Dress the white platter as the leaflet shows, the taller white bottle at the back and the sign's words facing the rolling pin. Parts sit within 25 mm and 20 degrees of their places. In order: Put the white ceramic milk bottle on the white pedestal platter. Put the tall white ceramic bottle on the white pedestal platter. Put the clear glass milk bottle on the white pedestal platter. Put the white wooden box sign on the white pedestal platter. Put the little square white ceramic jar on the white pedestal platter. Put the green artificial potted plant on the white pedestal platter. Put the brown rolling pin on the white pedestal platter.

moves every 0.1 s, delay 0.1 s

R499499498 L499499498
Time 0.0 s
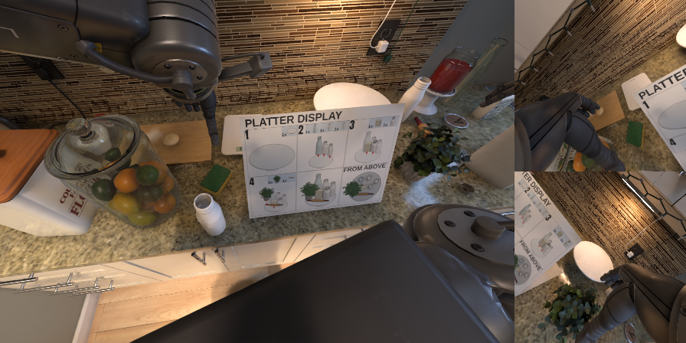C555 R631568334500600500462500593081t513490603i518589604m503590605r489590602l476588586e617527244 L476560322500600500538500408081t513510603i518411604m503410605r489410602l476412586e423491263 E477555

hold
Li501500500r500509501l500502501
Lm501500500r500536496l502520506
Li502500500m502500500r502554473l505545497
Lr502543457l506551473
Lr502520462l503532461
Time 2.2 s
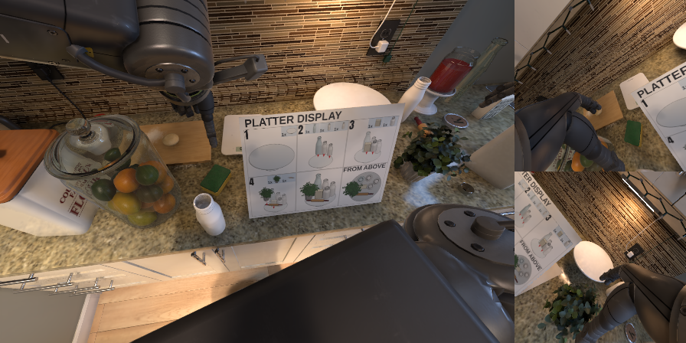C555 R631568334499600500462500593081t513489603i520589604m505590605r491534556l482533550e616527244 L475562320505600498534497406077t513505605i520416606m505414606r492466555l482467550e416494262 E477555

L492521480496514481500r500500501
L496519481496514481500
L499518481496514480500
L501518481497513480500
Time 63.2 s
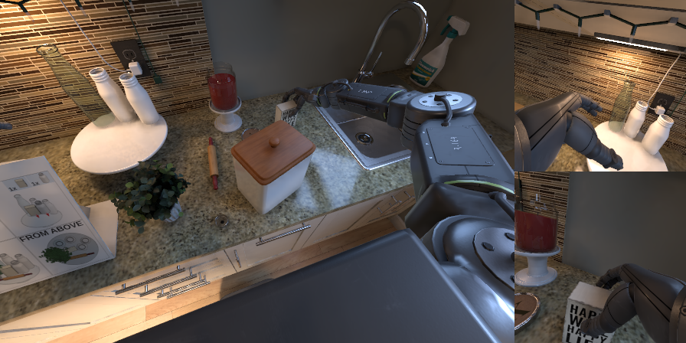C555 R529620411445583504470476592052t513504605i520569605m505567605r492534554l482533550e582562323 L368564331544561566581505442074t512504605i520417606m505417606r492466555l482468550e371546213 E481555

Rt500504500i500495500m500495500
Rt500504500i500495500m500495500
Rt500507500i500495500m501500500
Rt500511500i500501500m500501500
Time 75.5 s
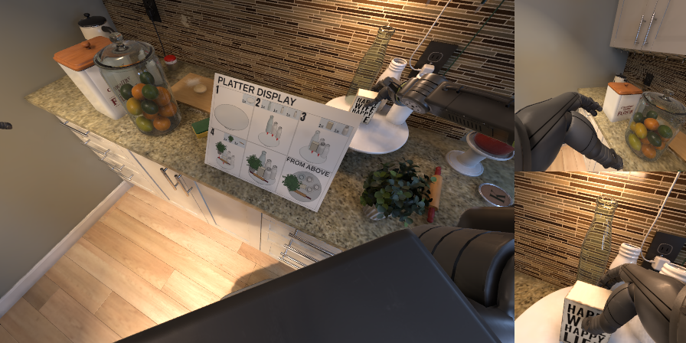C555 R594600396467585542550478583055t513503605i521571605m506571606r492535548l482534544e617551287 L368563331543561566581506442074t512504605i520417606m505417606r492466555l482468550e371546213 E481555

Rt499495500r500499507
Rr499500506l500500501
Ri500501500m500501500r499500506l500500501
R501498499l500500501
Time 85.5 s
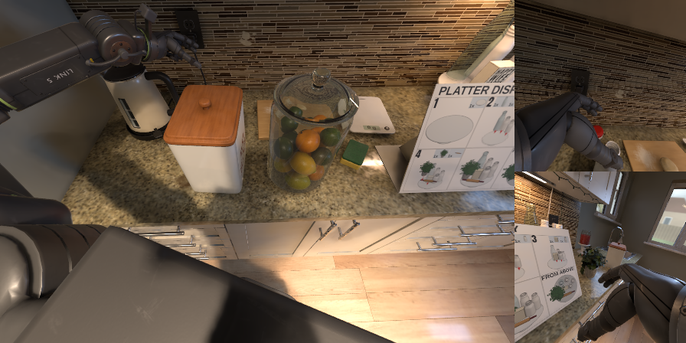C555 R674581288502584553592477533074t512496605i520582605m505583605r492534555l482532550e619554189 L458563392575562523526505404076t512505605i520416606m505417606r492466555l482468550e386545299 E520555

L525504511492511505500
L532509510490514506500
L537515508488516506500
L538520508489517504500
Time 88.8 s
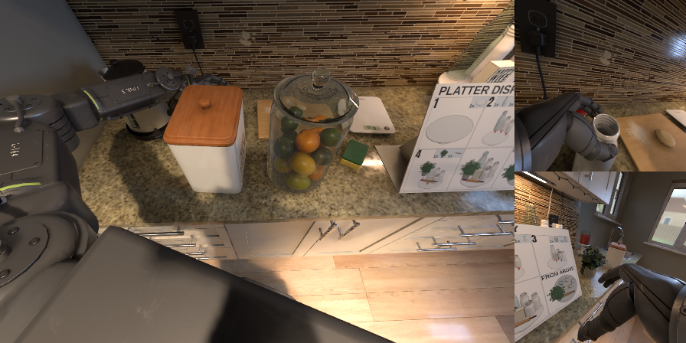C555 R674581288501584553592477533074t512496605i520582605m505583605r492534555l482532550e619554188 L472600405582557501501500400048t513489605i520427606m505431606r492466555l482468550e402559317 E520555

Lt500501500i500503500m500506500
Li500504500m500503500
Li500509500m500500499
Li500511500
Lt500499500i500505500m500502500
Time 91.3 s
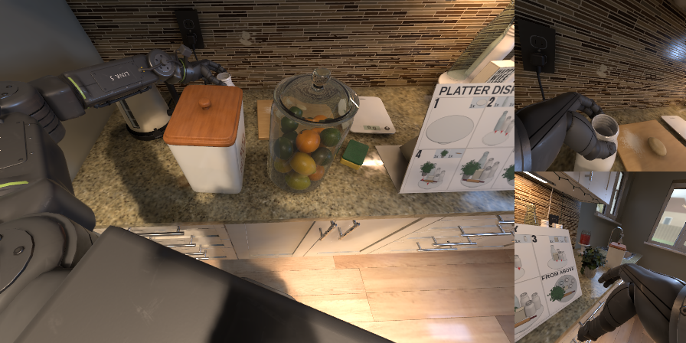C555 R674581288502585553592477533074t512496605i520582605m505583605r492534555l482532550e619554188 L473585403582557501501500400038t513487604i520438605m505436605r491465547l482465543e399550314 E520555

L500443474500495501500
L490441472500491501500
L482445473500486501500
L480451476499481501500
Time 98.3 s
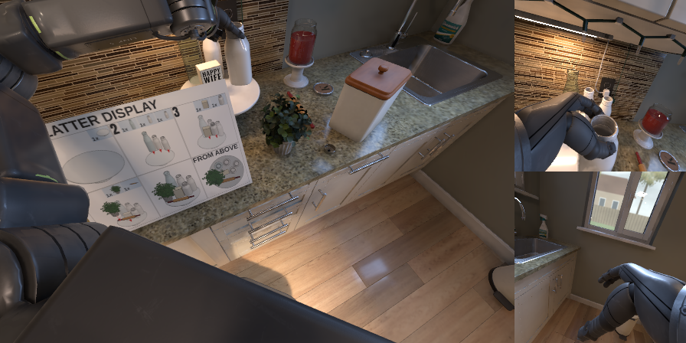C555 R674581288501584553592477533074t512496605i520582605m505583605r492534555l482532550e619554188 L485550392564560548560501420037t512487604i519438605m505436605r491464547l482464543e405532317 E520555

L498505504500499500500
L499512511500497500500
L500523521500492500500
L501530529500489500500
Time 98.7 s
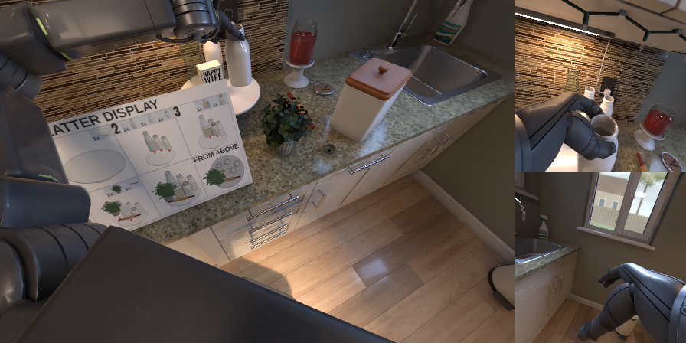C555 R674581288502584553592477533074t512496605i520582605m505583605r492534555l482532550e619554189 L485553396562560550563501422037t512487604i519438605m505436605r491464547l482464543e407533319 E520555

L504530537500489500500
L507525543501491500500
L506519545501497500500
L502515544501502499500
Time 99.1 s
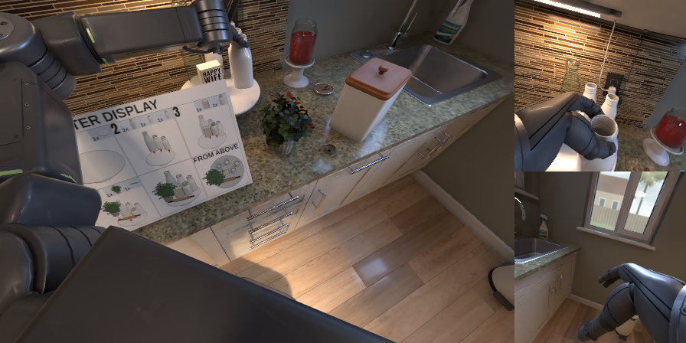C555 R674581288502585553592477533074t512496605i520582605m505583605r492534555l482532550e619554188 L487563410557561556570501429037t512487604i519438605m505436605r491464547l482464543e417536325 E520555

L495515538501507499500
L489516532501509499500
L486517524501509500500
L486517519501507500500
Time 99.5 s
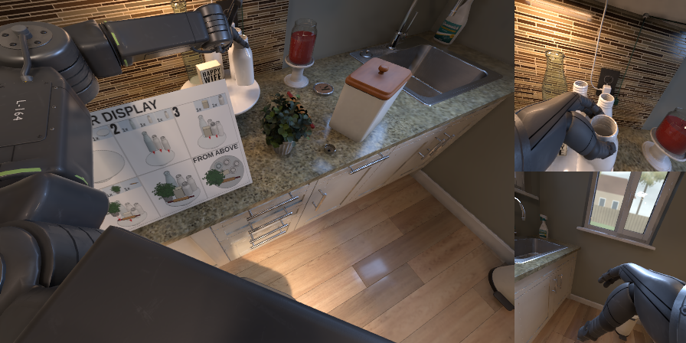C555 R674581288502584553592477533074t512496605i520582605m505583605r492534555l482532550e619554188 L486568421561560551564500423037t512487604i519438605m505436605r491464547l482464543e420539327 E520555

L489516512
L492514507e503504502
L495509503500501500500
hold
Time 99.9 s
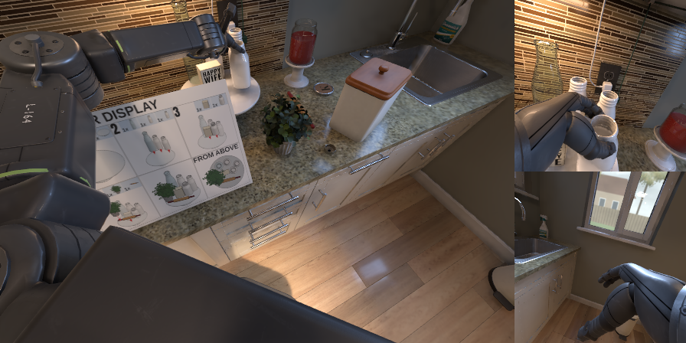C555 R674581288501584553592477533074t512496605i520582605m505583605r492534555l482532550e619554188 L483574425563560549561501421037t512487604i519438605m505436605r491464547l482464543e420541327 E520555

hold
hold
L495499501
L492500503500500501500
L489501505500500502500
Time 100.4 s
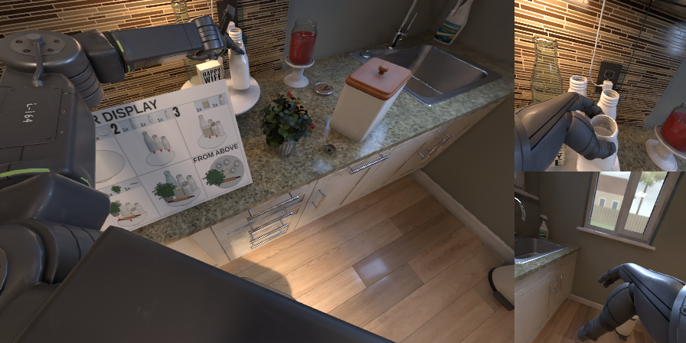C555 R674581288501584553592477533074t512496605i520582605m505583605r492534555l482532550e619554188 L482574426563560549560501420037t512487604i519438605m505436605r491464547l482464543e420541327 E520555

L489502506500501502500
L489503506500501502500
L490504505
L491506504500500501500
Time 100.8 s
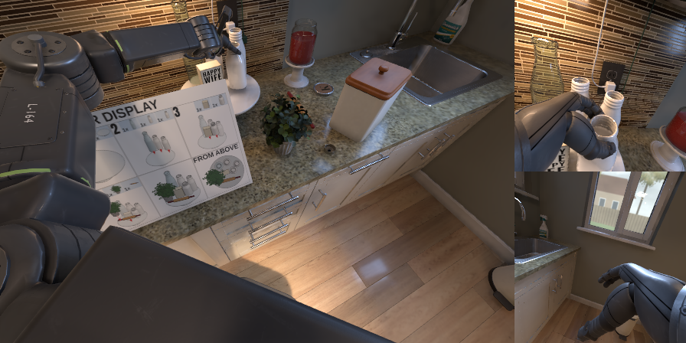C555 R674581288501584553592477533074t512496605i520582605m505583605r492534555l482532550e619554188 L479575428562562548560502420037t512487604i519438605m505436605r491464547l482464543e420542328 E520555

L493507502
L495507501
L497506499
L499504499
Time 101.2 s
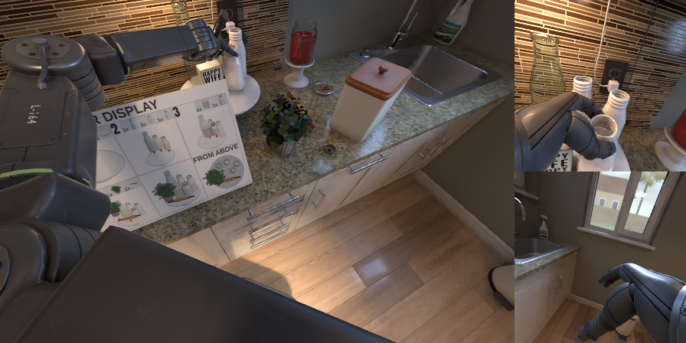C555 R674581288501584553592477533074t512496605i520582605m505583605r492534555l482532550e619554188 L477578429562562548560502420037t512487604i519438605m505436605r491464547l482464543e421543328 E520555

hold
hold
hold
hold
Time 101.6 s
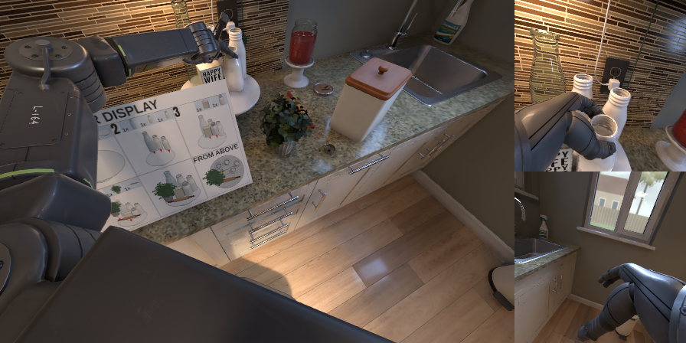C555 R674581288501584554592477533074t512496605i520582605m505583605r492534555l482532550e619554188 L477579429562562548560503420037t512487604i520438605m505436605r491464547l482464543e421543328 E520555

Lt501489499i500504500m500507498
Lt499500500i499500500m500501500
Lt500501500i500499500m500499500
Lt500501500i500498500m500498500
Lt500501500i500498500m500498500
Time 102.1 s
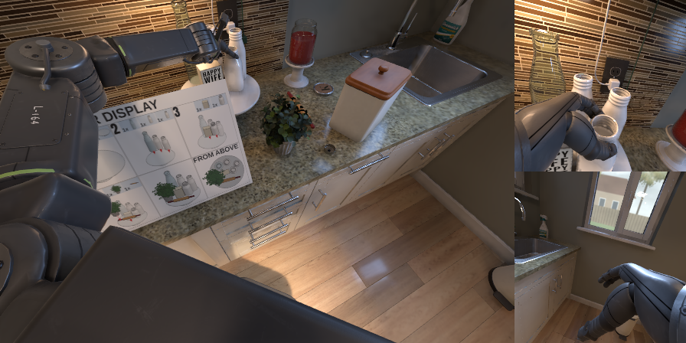C555 R674581288501584553592477533074t512496605i520582605m505583605r492534555l482532550e619554188 L477579429562562548560502420042t513489605i520435606m505434605r491464547l482464543e421543328 E520555

Lt500502500i500497500m500497500
Lt500508500i500491500m500492500r500502502l500502502
Lt500512500i500487500m500487500r500502503l500501502
Lt500513500i500485500m500485500r500501505l501502505
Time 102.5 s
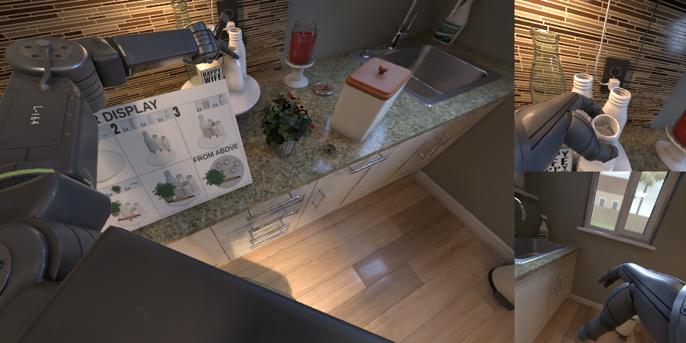C555 R674581288501584553592477533074t512496605i520582605m505583605r492534555l482532550e619554188 L477579429562562548560502420062t512499605i520424606m505424606r491466549l482466545e421543328 E520555

Lr500500504l500501503
hold
Lr500500502l500500501
R494496498500498500500 L497497497l501500501
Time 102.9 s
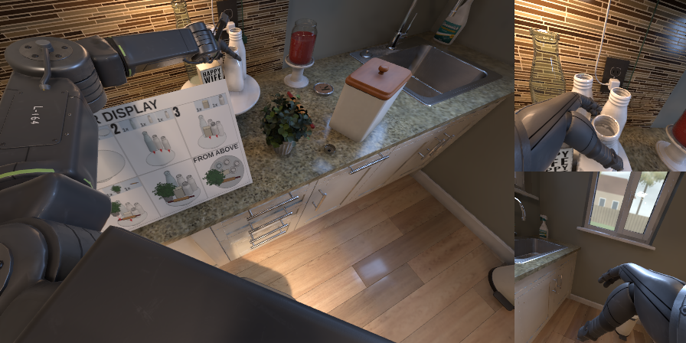C555 R674581288501584553592477533074t512496605i520582605m505583605r492534555l482532550e619554188 L477579429562562548560502420076t512505605i520417606m505416605r491466553l482467548e421543328 E520555

R486490497499494500500 L493494494r500500502l501500501
R478485496498490500500 L488488490l500500501
R473482494498485501500 L483483485l500500501
R472482494498481501500 L483478478500500502500l500500501
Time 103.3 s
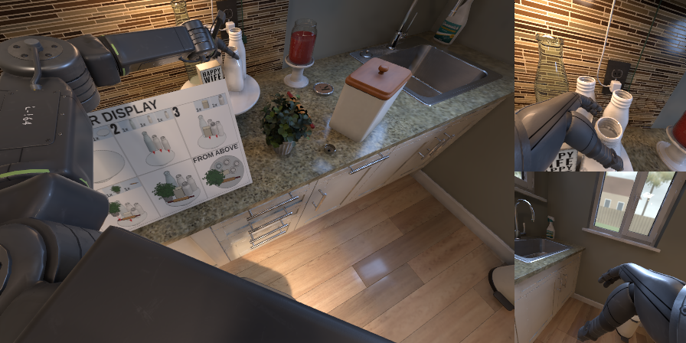C555 R668577287496585552588478542074t512496605i520582605m505583605r492534555l482532550e617554186 L474576427562562548560502420076t512505605i520417606m505416605r491466555l482467549e416542326 E520555

R473484494499479501500 L487473469499499505500
R475486495500478501500 L494472461498499509500
R477486495500478500500 L503473453497499511500
R477486495501478500500 L509476450497499511500
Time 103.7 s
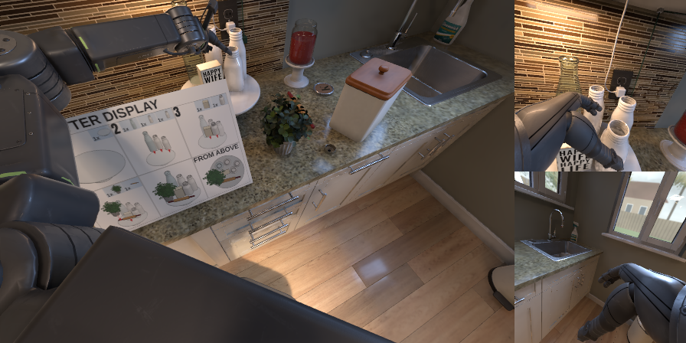C555 R660573286483586548576480562074t512496605i520582605m505583605r492534555l482532550e616555183 L471567415556567548561506421076t512505605i520417606m505416605r491466555l482467549e409538321 E520555

R477485494502478500500 L512479450e489485489
R477486494502481500500 L512481454499500502500
R479486494502484500500 L510483458500501496500
R483489495502489500500 L507483463501501493500
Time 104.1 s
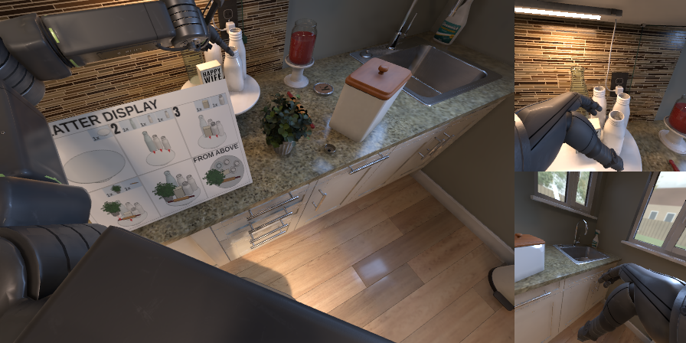C555 R652568284473585545560478577074t512496605i520582605m505583605r492534555l482532550e615556182 L475561400553570548561508421076t512505605i520417606m505416605r491466555l482467549e404534317 E520555

R489493497 L505483467501502491500
L503482473501502491500
L501482480501502492500
R499499499 L500485487501501495500
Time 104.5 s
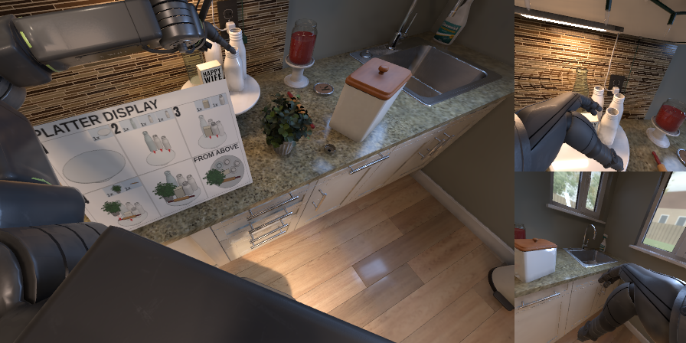C555 R649566283471584545556477580074t512496605i520582605m505583605r492534555l482532550e615556182 L477554390561563548560503420076t512505605i520417606m505416605r491466555l482467549e400535313 E520555

hold
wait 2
L499499499
hold
hold
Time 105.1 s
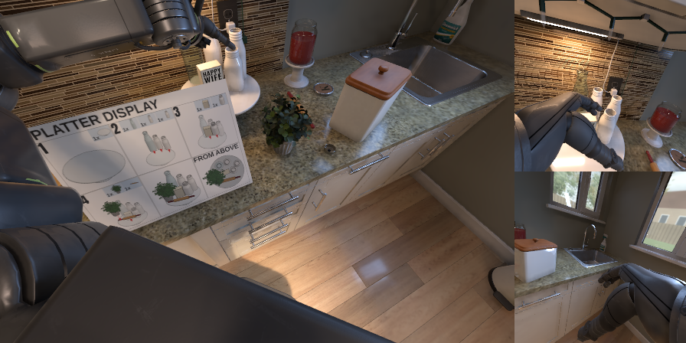C555 R649566283471584545556477580074t512496605i520582605m505583605r492534555l482532550e615556182 L477552389562562548560503420076t512505605i520417606m505416605r491466555l482467549e399534312 E520555

hold
hold
R498499499
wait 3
B500500501
B499502509
B497504523
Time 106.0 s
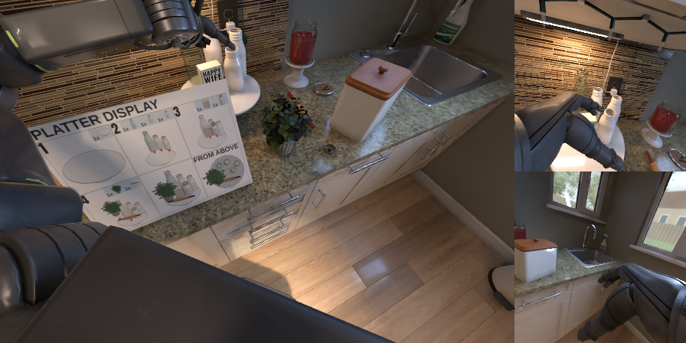C555 R649566283471584545556477580074t512496605i520582605m505583605r492534555l482532550e615556183 L477552389562562548560503420076t512505605i520417606m505416605r491466555l482467549e398534312 E520555

B495507539
B493510553
B492512563
B491512568
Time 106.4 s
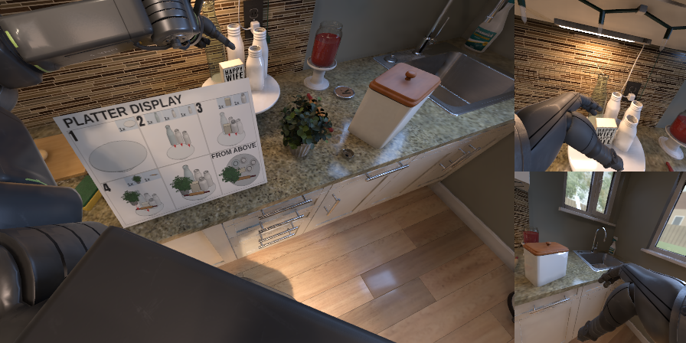C555 R649566283471584545556477580074t512496605i520582605m505583605r492534555l482532550e615556182 L477552389562562548560503420076t512505605i520417606m505416605r491466555l482467549e398535312 E520555

B491512568
B492511563
B493510555
B495508542
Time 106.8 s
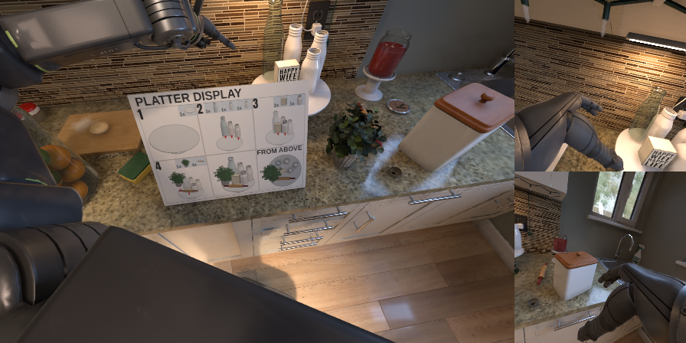C555 R649566283471585545556477580074t512496605i520582605m505583605r492534555l482532550e616556184 L477552389562562548560502420076t512505605i520417606m505416605r491466555l482467549e397534310 E520555

B497505527
B499502512
B501503512
B504506524
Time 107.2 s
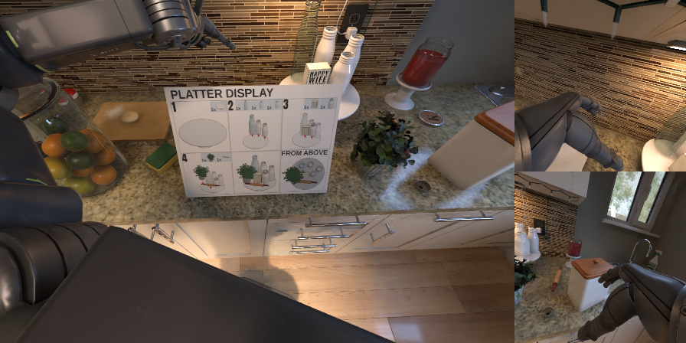C555 R649566283471584545556477580074t512496605i520582605m505583605r492534555l482532550e615556182 L477552389562562548560503420076t512505605i520417606m505416605r491466555l482467549e399534313 E520555

B507511541
B509515554
B511518563
L496500500 B511519568
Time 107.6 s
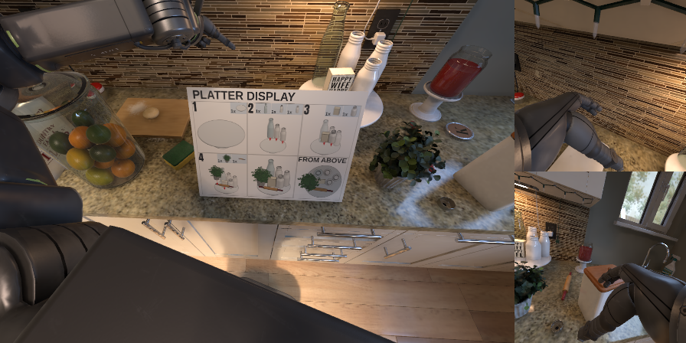C555 R649567284471584545556477580074t512496605i520582605m505583605r492534555l482532550e615556187 L477552390561563548560503420076t512505605i520417606m505416605r491466555l482467549e395535311 E520555

B511519568
B510517563
B509514554
B507511541
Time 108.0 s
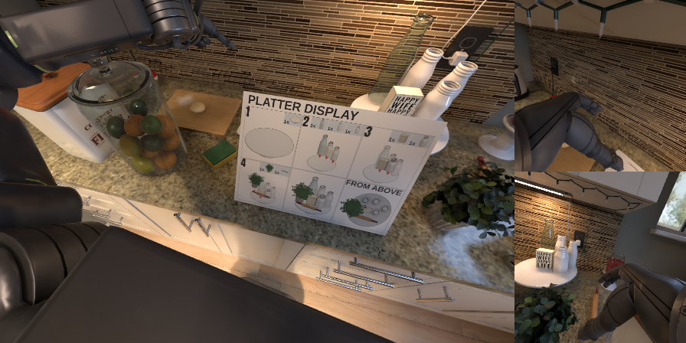C555 R649566283471585545556477580074t512496605i520582605m505583605r492534555l482532550e616556181 L477552389562562548560502420076t512505605i520417606m505416605r491466555l482467549e399534312 E520555

B504507525
hold
hold
hold
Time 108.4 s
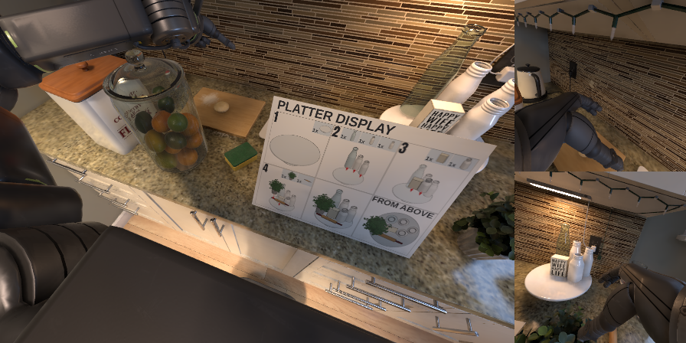C555 R649566283471585545556477580074t512496605i520582605m505583605r492534555l482532550e616556181 L477553389562562548560502420076t512505605i520417606m505416605r491466555l482467549e399534311 E520555

hold
hold
hold
R498499500
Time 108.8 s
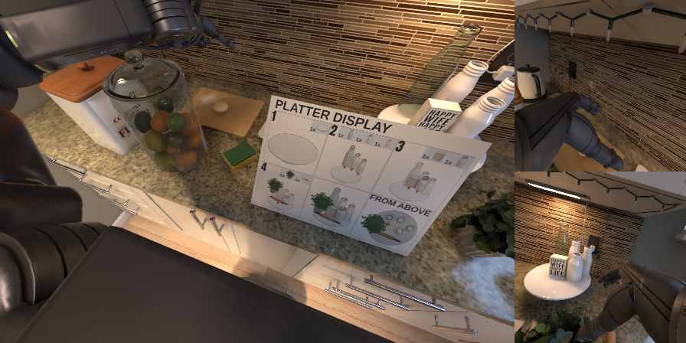C555 R649566283471584545556477580074t512496605i520582605m505583605r492534555l482532550e615556182 L477552389562562548560503420076t512505605i520417606m505416605r491466555l482467549e398534312 E520555

hold
hold
hold
hold
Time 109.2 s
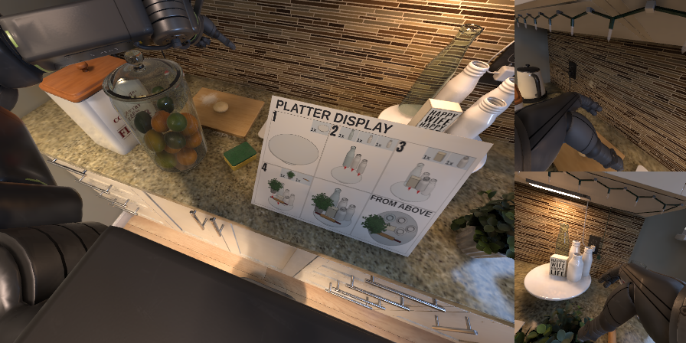C555 R649566283471584545556477580074t512496605i520582605m505583605r492534555l482532550e615556182 L477552389562562548560503420076t512505605i520417606m505416605r491466555l482467549e398534312 E520555

hold
E489500
E463500
E429500
E398500
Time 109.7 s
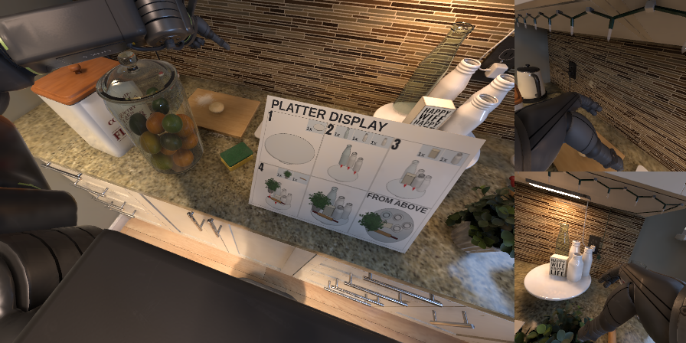C555 R642566302465584541545477586074t512496605i520582605m505583605r492534555l482532550e621556197 L458552385555562555569503428076t512505605i520417606m505416605r491466555l482467549e390534299 E513555

E378500
E374500
E387500
E415500
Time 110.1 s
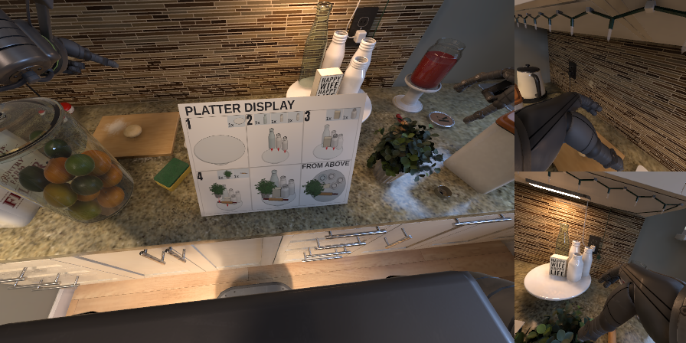C555 R597566359451584521503477597074t512496605i520582605m505583605r492534555l482532550e625556255 L395552352525562574594503466076t512505605i520417606m505416605r491466555l482467549e372534244 E486555

E450500
hold
hold
hold
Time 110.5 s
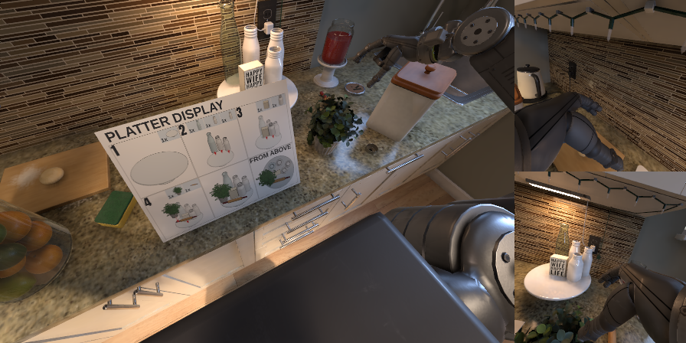C555 R566566378447584509480477595074t512496605i520582605m505583605r492534555l482532550e617556284 L371552325507562578599503489076t512505605i520417606m505416605r491466555l482467549e374534215 E473555

hold
hold
hold
R497500492499493500500t500503500i500497500m500496500
R494500487497486501500t500504500i500495500m500495500
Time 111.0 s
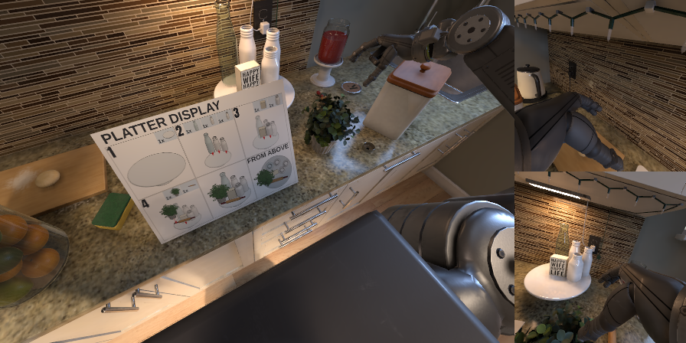C555 R565567377447585507476478595070t512498605i520580606m505580605r492534555l482532550e617556284 L371552324507562578599503489076t512505605i520417606m505416605r491466555l482467549e374534215 E473555

R492501484496480502500t500504500m500495500
R492503485495477502500t500504500i500496500m500495500
R493506487495476503500t500504500i500497500
R494509488495476503500t500502500i500499500m500499500
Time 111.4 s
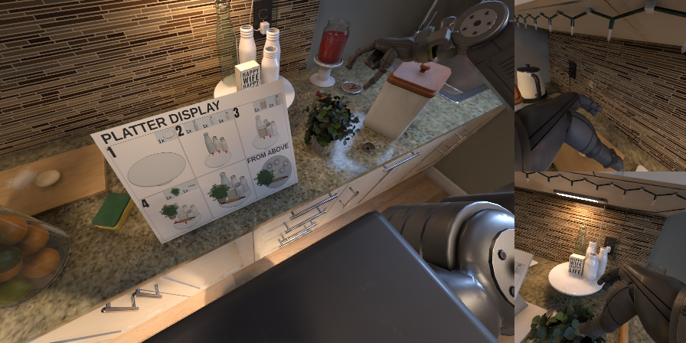C555 R563568373445583491457482588061t512502605i520576605m505575605r492534555l482532550e616556287 L371552324507562578599503489076t512505605i520417606m505416605r491466555l482467549e374534215 E473555

R495514488496478504500t500509500i500496500m500496500r500500499l500501498
R495519488497481503500t500501500i500499500m500499500r499500500l501500500
R496522490498488502500t500509500i500495500m500495500r500500499l500500499
R496522493t500497500i500501500m500502500r500500501l500500501
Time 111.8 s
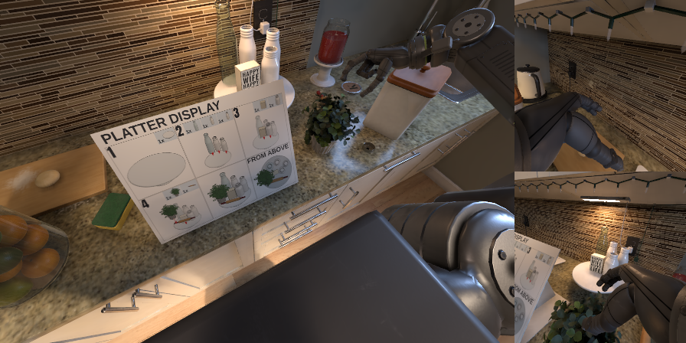C555 R561573369446581475439483577053t512507605i520573605m505573605r491534555l482533550e615554291 L371552324507562578599503489076t512505605i520417606m505416605r491466555l482467549e374534214 E473555

R498516496m500502500
R499508497500499500500
hold
hold
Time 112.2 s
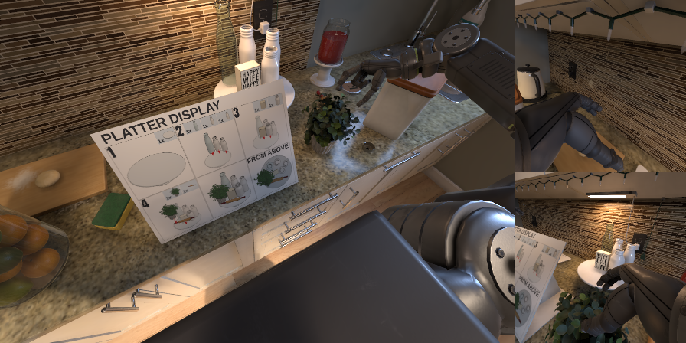C555 R561578368446580474437483576058t512504605i520574605m505574605r492534556l482533550e615555291 L371552324507562578599503489076t512505605i520417606m505416605r491466555l482467549e374534214 E473555

hold
R498506498
R496513498
R495518497
R495520497
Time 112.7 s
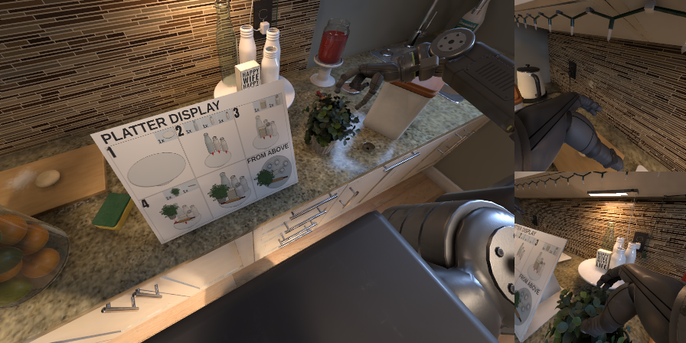C555 R560581368447580474437483576058t512504605i520574605m505574605r492534556l482533550e615555291 L371552324507562578599503489076t512505605i520417606m505416605r491466555l482467549e374534214 E473555

R496520497
R496520497
R497518497
R497515497
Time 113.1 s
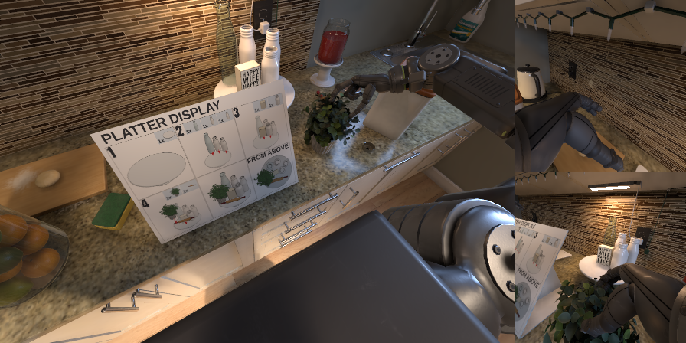C555 R558588367446580474437482576059t512504605i521577605m505574605r492534556l482533550e615555290 L371552324507562578599503489076t512505605i520417606m505416605r491466555l482467549e374534215 E473555

R498510498500500500500
R499508498
Ri497494501
Ri496492501
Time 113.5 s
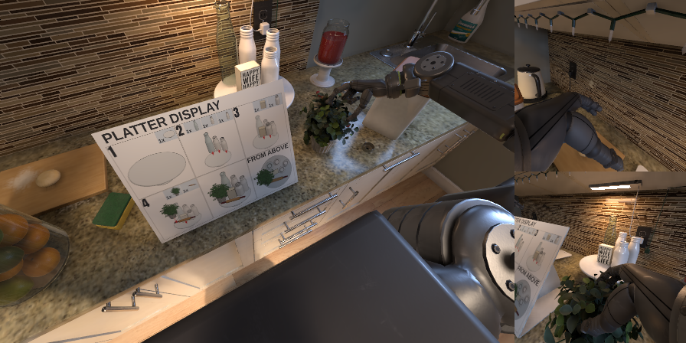C555 R558589367445580475438481576061t512504605i523581605m505574605r492534556l482533550e615555291 L371552325507562578599503489076t512505605i520417606m505416605r491466555l482467549e374535215 E473555

Ri496491501
Ri495489501m500502501
Ri495488501
Rt500503500i496491501m500496501
Rt500508500i497487501m500491500
Rt500510500i497486501m500488500
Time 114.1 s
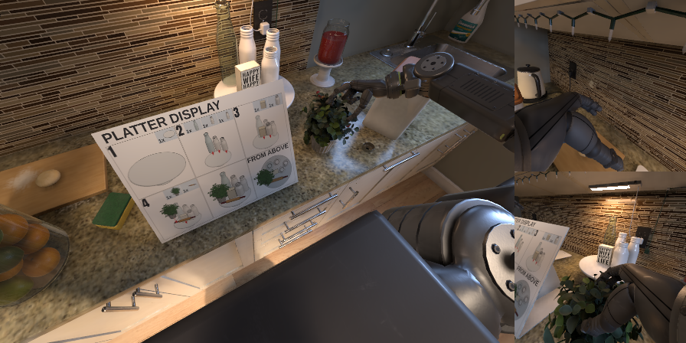C555 R558589367445580475438481576055t513507605i523579605m505569606r492534556l482533550e615555291 L371552325507562578599502489076t512505605i520417606m505416605r491466555l482467549e374535215 E473555

Rt500510500m500487500
Rt500496500m500493500
Ri496487500m500501499
Rt501507499i496495501m500494498r500500499l500500499
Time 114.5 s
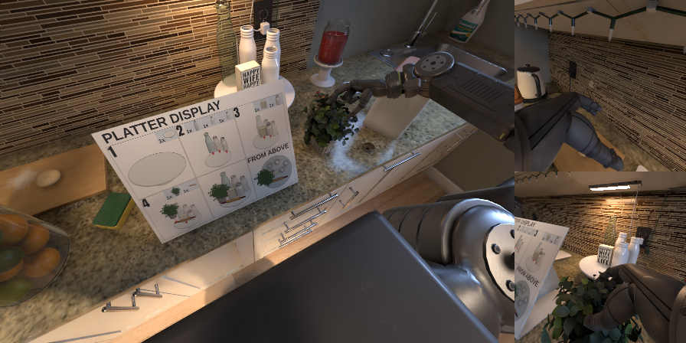C555 R558589368445580475438481576049t512508605i524576605m505563606r492534556l482533550e615555291 L371552325507562578599502489076t512505605i520417606m505416605r491466555l482467549e374534215 E473555

Rt502522496i495490500m500489496r500500497l501500498
Rt503532492i495484500m500483494
Ri495483500l501500498
Rt502519493i495479499m499483494r500500498l501500498
